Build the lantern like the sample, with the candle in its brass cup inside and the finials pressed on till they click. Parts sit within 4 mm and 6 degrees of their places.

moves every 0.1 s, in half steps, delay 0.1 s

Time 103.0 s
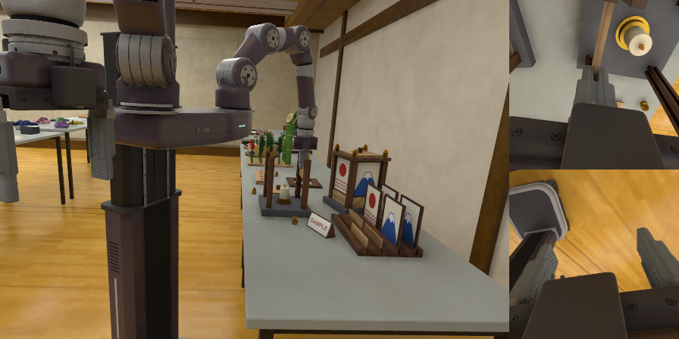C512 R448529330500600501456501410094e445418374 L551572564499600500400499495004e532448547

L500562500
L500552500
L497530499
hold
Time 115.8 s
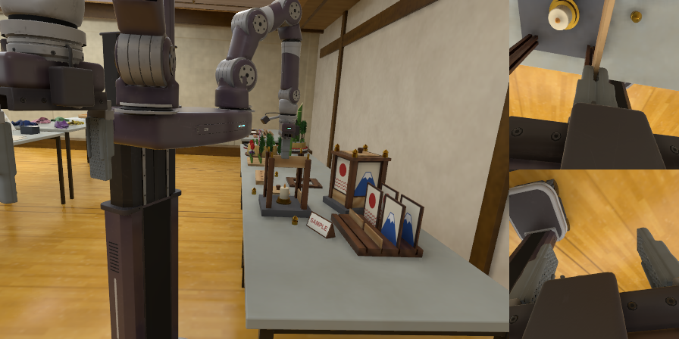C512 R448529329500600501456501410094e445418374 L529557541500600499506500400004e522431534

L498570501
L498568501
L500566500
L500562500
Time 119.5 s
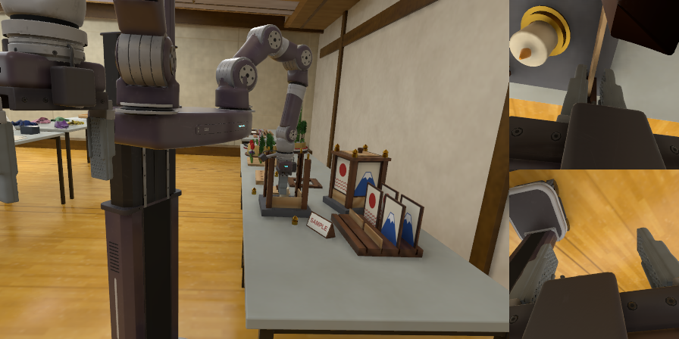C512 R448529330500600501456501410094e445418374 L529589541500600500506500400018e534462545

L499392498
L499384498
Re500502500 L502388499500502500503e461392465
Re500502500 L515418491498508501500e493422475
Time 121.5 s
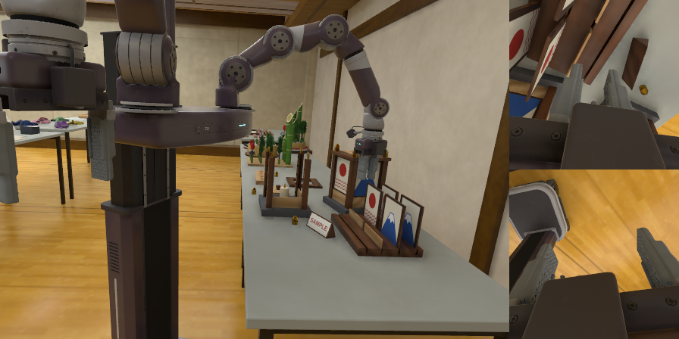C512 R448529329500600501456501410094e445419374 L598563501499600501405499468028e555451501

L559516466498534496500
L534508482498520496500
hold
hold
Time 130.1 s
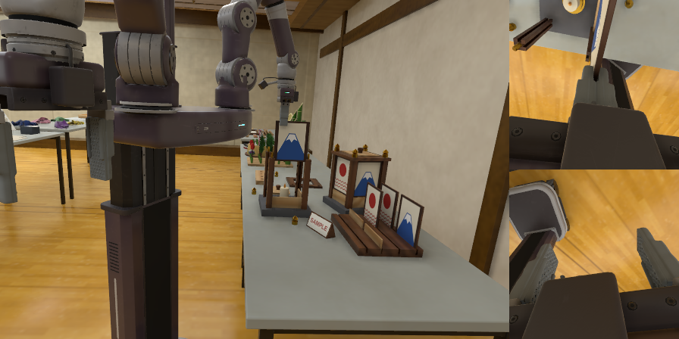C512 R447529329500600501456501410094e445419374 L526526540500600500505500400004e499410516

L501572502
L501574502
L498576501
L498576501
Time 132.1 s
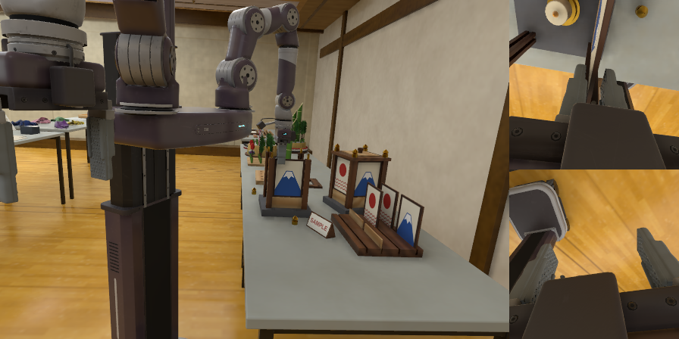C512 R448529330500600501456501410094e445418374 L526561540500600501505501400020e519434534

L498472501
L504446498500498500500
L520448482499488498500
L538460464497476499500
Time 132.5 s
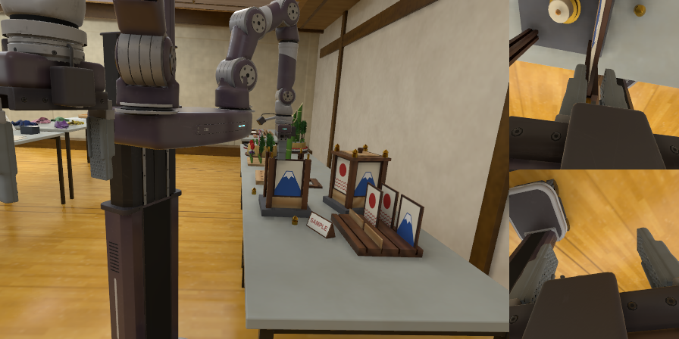C512 R448529330500600501456501410094e445418374 L526555540500600501506501400020e519428533

L556484449498466501503
L571522435498456501500
Re500498500 L580546425499450498500e567548440
L579556423499450498500
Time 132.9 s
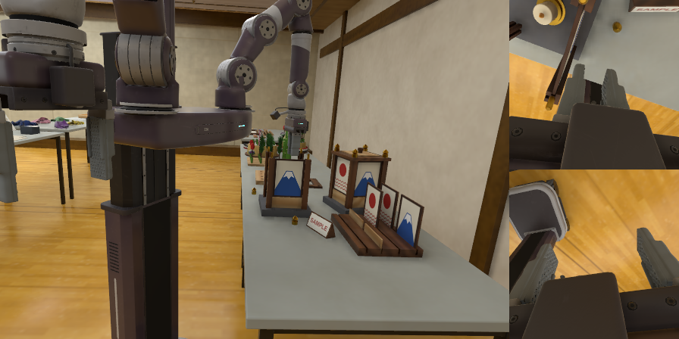C512 R448529330500600501456501410094e445418374 L538551530499600500530501405023e530425525

L576558422499450498500
L577558424499450498500
L581556424499450498503
L584554425499450498500
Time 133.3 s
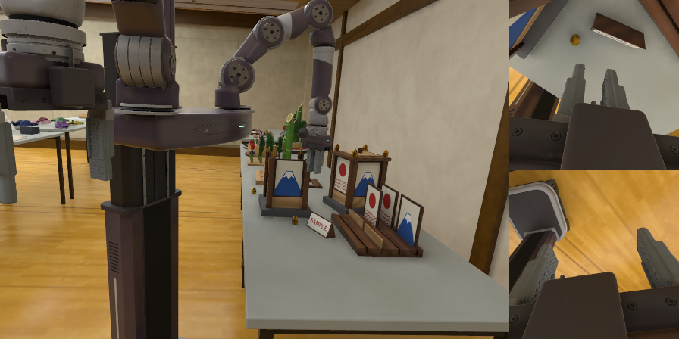C512 R448529329500600501456501410094e445418374 L555564513499600500563501423023e544438512

L583554423499448498500
L581554424498450496500
L580554425498450496500
L580554425499450498500
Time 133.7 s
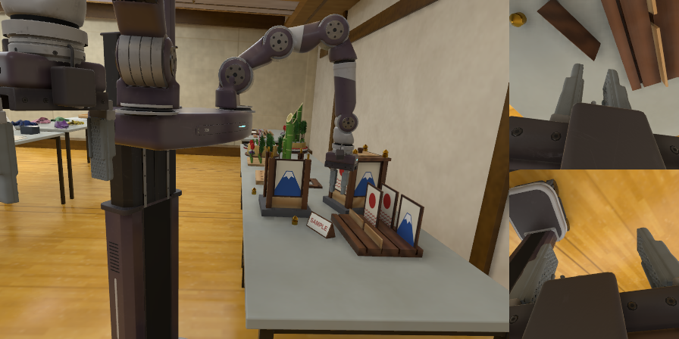C512 R448529329500600501456501410094e445418374 L574576497499600501588501452026e554452498

L580554425497450499500
L578552426496450497500
L570546436498456496500
L554536450498466496500
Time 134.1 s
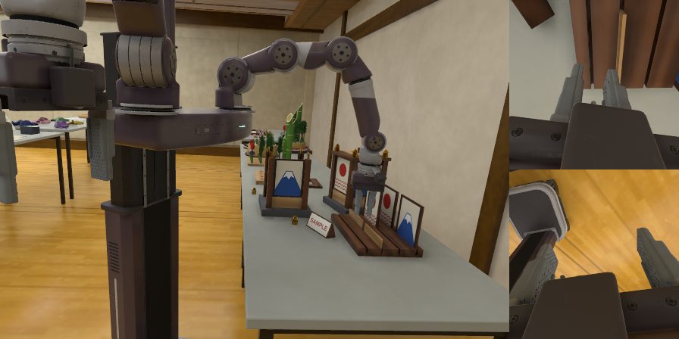C512 R448529329500600501456501410094e445418374 L591588481499600501599501488026e560469487

L532520469498480496500
L514506487
L504500498499498498500
hold
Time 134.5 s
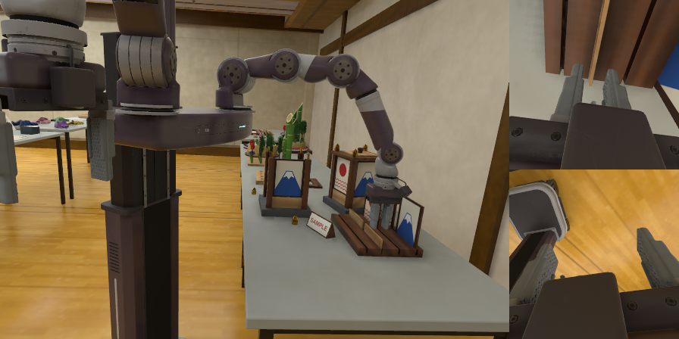C512 R448529329500600501456501410094e444418374 L599594473500600501600500505026e560479483

hold
L497516512
L496534520
L497538517500498500500
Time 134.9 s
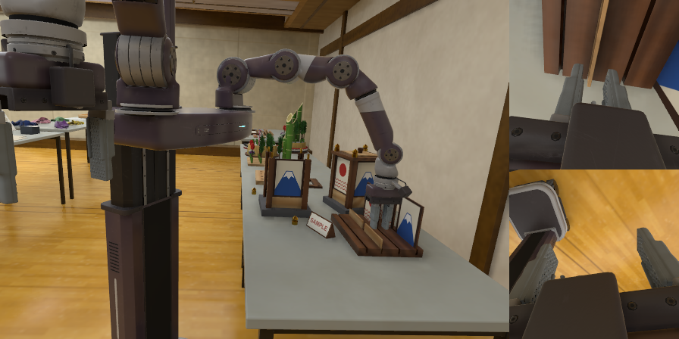C512 R448529329500600501456501410094e444418374 L599595474500600500600500505026e560480484

L498532510
L499518503
hold
hold
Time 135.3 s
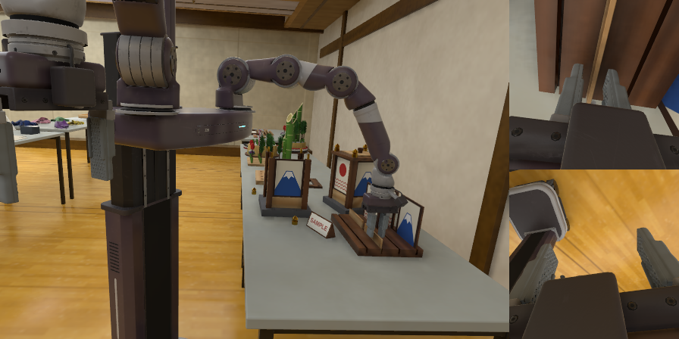C512 R448529329500600501456501410094e444418374 L599602476500600500600500506026e561487485

L499498503499500498474
hold
hold
L498500501
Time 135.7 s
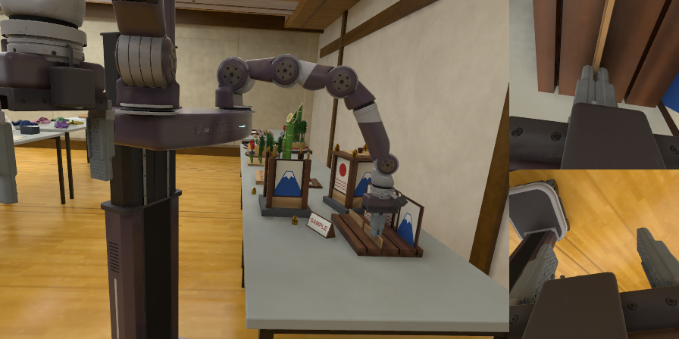C512 R448529329500600501456501410094e444418374 L599602476500600500600500506004e561487485

hold
hold
L498478501
L496454502
L494428505
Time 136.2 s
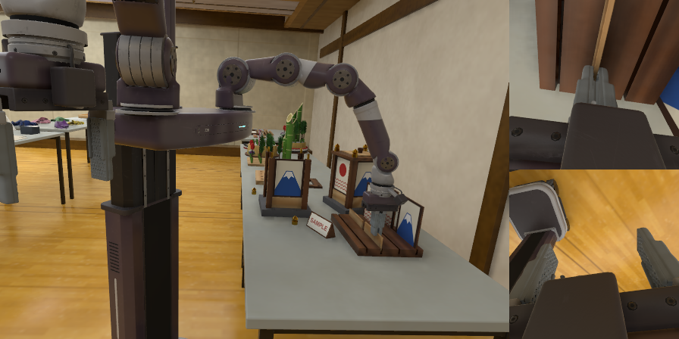C512 R448529329500600501456501410094e445418374 L599599476501600500600499506004e561485485

L485414509
L466412521
L445420533
L432428543
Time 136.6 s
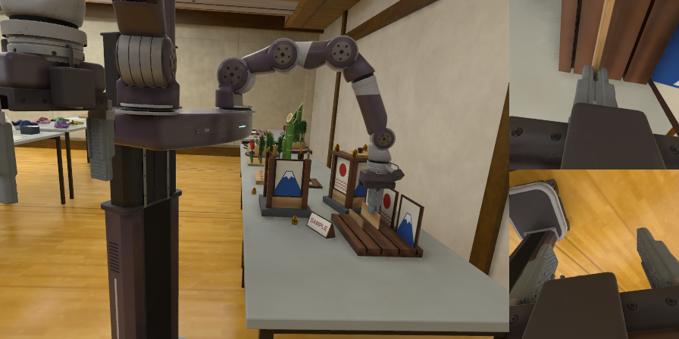C512 R448529329500600501456501410094e444418374 L595584478501600500600499506004e559467486

L425436548
L425438551
L425438553
L426440555
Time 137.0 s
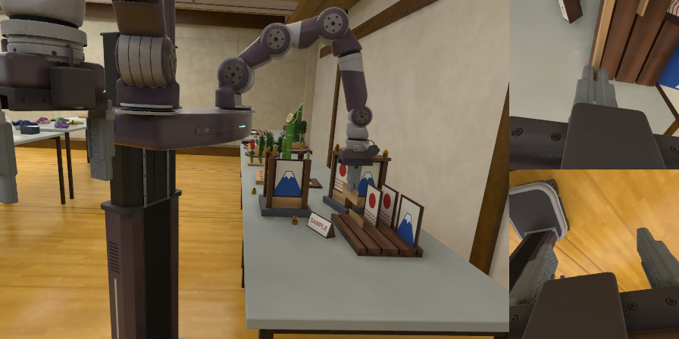C512 R448529329500600501456501410094e445418374 L578567489502600500600498506004e552447492

L426440555
L429438556
L430438557
L429440560
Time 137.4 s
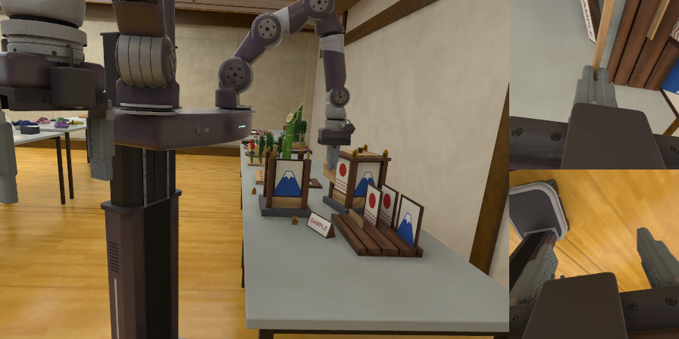C512 R448529329500600501456501410094e445418374 L562554501502600500600499506004e541432501

L430442562
L430450566502500504500
L428460572
L428472576
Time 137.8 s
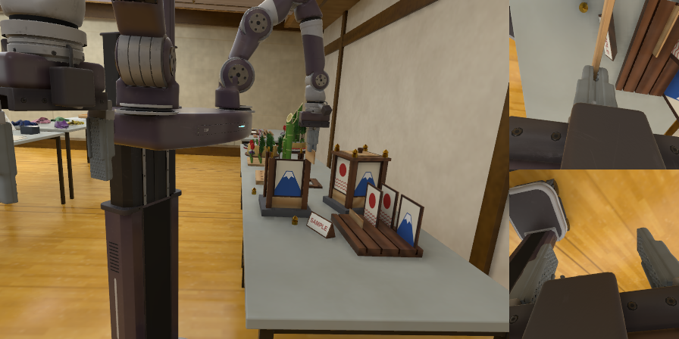C512 R448529329500600501456501410094e445418374 L547542514501600499600499506004e526420509

L427480579
L428484582
L429486584
L430492586
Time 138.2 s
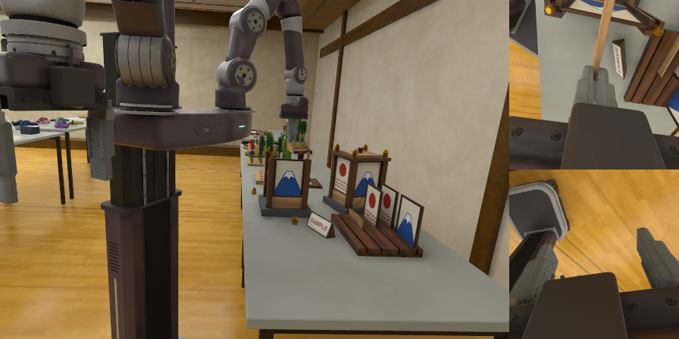C512 R448529329500600501456501410094e445418374 L533538529501600499600499506004e513415519

L434498584
L446504569
L460506552
L479504530
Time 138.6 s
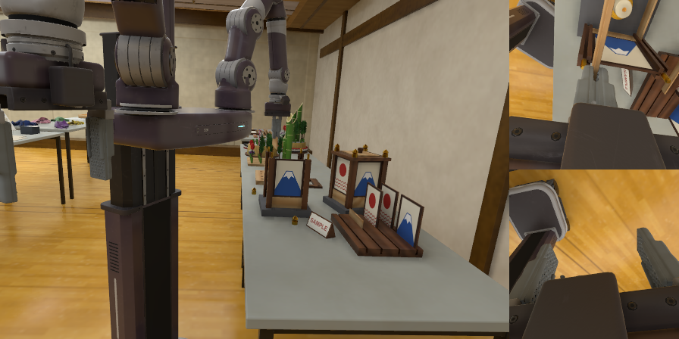C512 R447529330500600501456501410094e445418374 L519538546501600499600499506004e505414528

L493502512
hold
hold
hold
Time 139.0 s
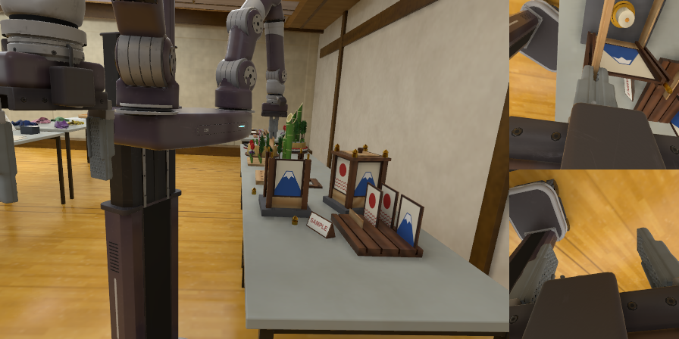C512 R448529330500600501456501410094e445418374 L517538549500600500600500506004e504415531

hold
L498500514
L498502523
L499508521
L500512513
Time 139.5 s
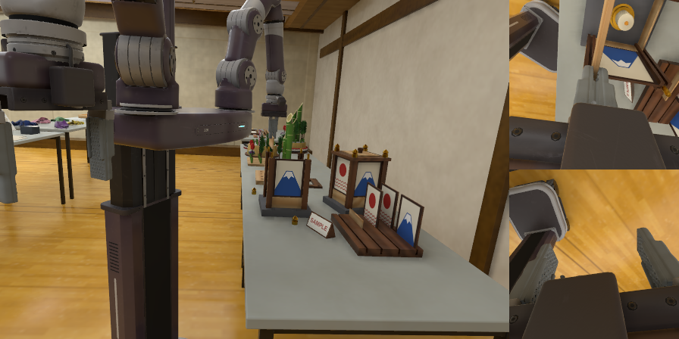C512 R448529329500600501456501410094e445418374 L517539551500600499600500506004e503416532

hold
L500502500
L500500500502502499500
hold
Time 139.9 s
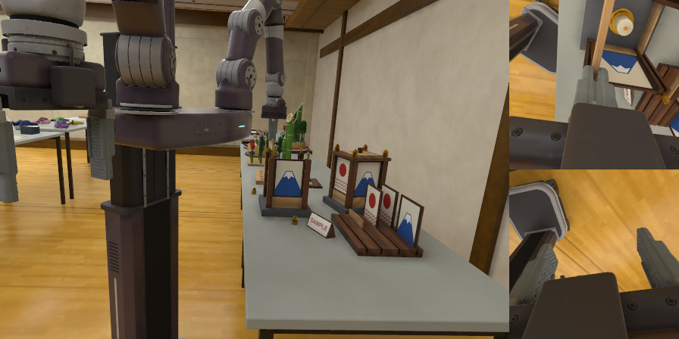C512 R448529330500600501456501410094e445418374 L517540553500600500600500506004e504417534

L500498500500500500500
hold
L500500500
L500504500
L500508500
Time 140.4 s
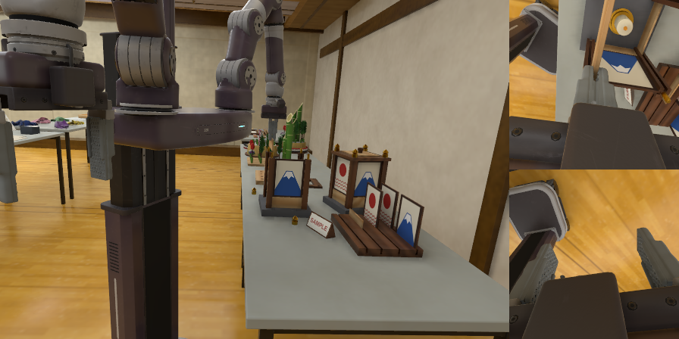C512 R448529330500600501456501410094e445418374 L517540553500600500600500505004e504417534

L500508500
L498508501
L498510501
L500510500
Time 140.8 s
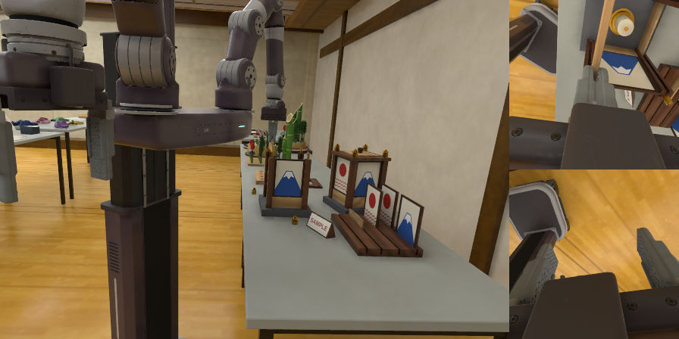C512 R448529330500600501456501410094e445418374 L517542553500600500600500505004e505418536

L500508500
L500508500
L500510500
L500510500
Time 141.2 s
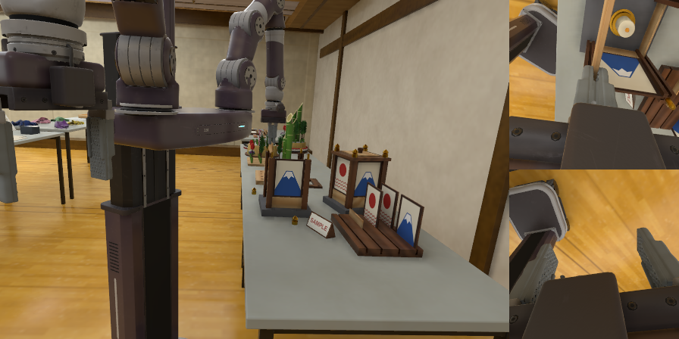C512 R448529330500600501456501410094e445418374 L517545553500600500600500505004e507420538

L500508500
L500508500
L500506500
L501506502
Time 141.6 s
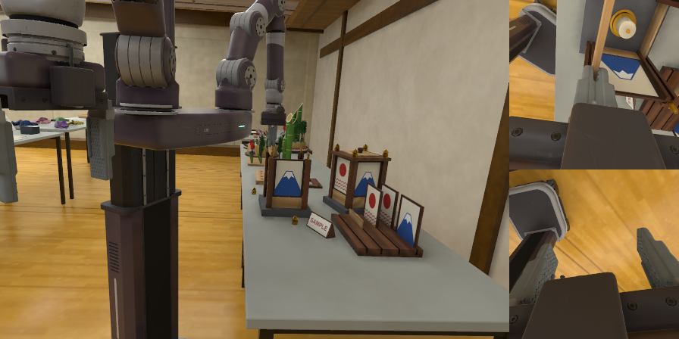C512 R448529330500600501456501410094e445418374 L517547553500600500600500505004e508421539

L498508501
L498508501
L500504500
hold
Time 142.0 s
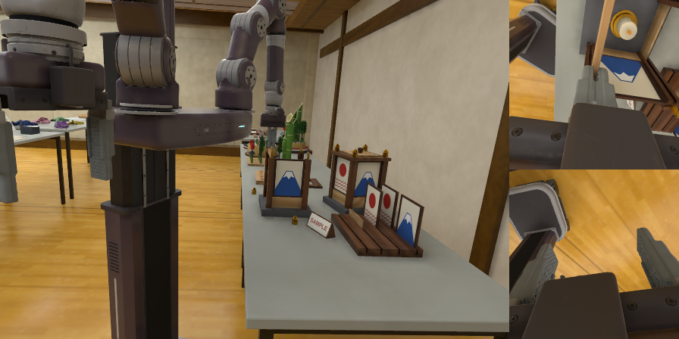C512 R448529330500600501456501410094e445418374 L517548553500600500600500505004e509423541

hold
hold
L500522500
L501548502
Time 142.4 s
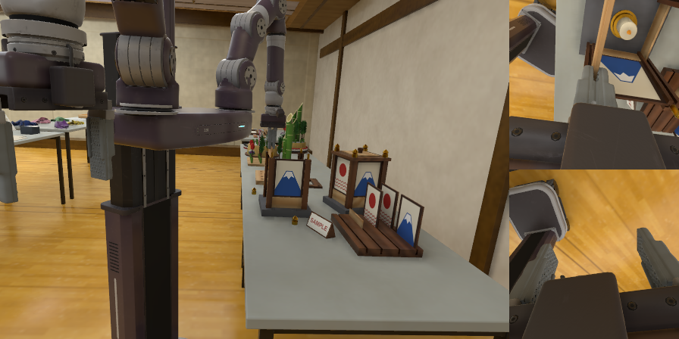C512 R448529330500600501456501410094e445418374 L517549553500600500600500505004e509423541

L501562502
L501566502
L498568501
L497568499
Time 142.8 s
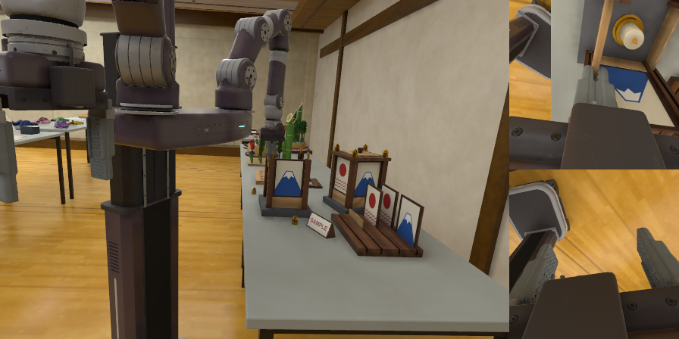C512 R448529330500600501456501410094e445418374 L517563553500600500600500505004e515434550

L497570499
L500568500
L500562500
L500552500
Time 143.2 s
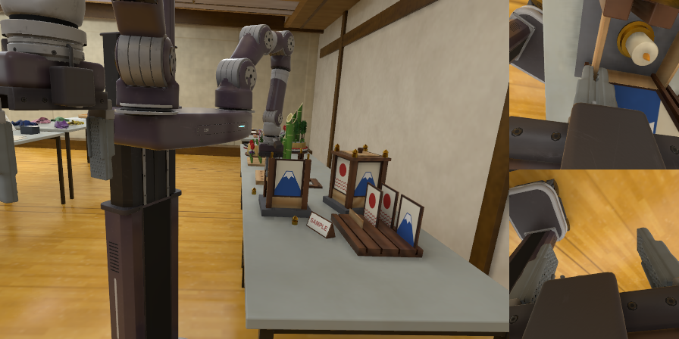C512 R448529330500600501456501410094e445418374 L517579553500600500600500505004e520450558

L500530500
L500508500
hold
hold
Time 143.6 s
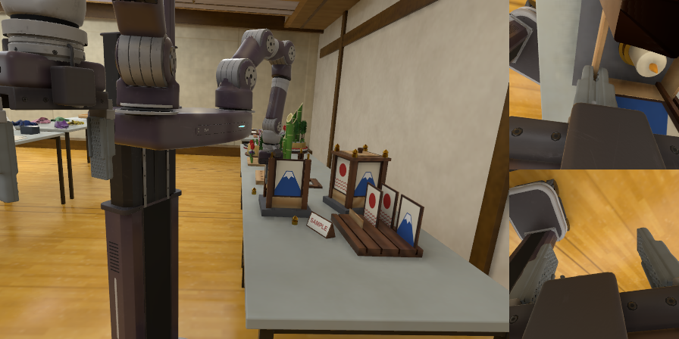C512 R448529330500600501456501410094e445418374 L517585553500600500600500505004e521458560

hold
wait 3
L500500500
L500504500
L500508500
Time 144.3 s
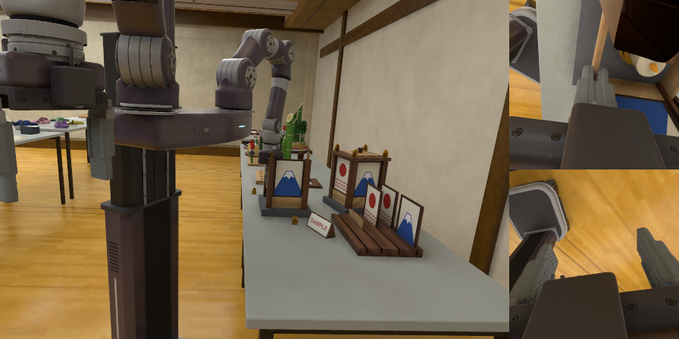C512 R448529330500600501456501410094e445418374 L517585553500600500600500505004e521458560

L500510500
L500510500
L499508498
L500508500
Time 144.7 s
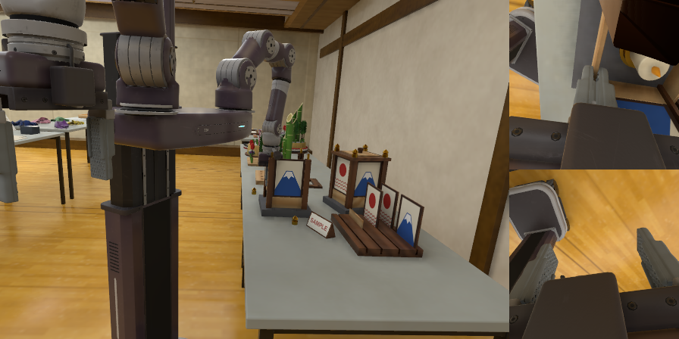C512 R448529330500600501456501410094e445418374 L517587553500600500600500505004e522460561

L500508500
L500508500
L500510500
L500510500
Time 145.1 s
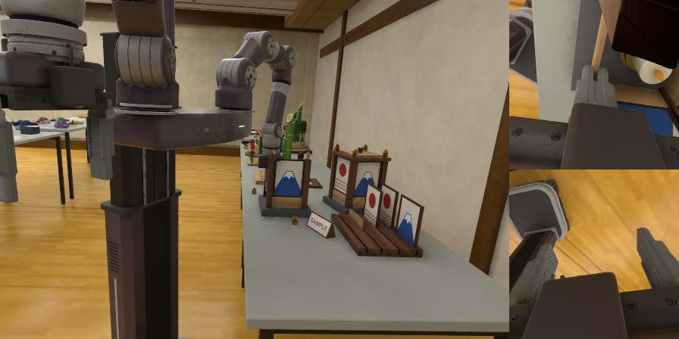C512 R448529330500600501456501410094e445418374 L517589553500600500600500505004e522462561

L498508501
L498506501
hold
hold
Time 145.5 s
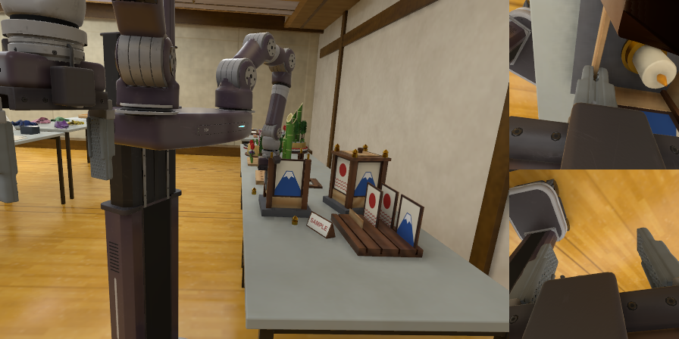C512 R448529330500600501456501410094e445418374 L517591553500600500600500505004e522465562

hold
L500500500500500500514
hold
hold
hold
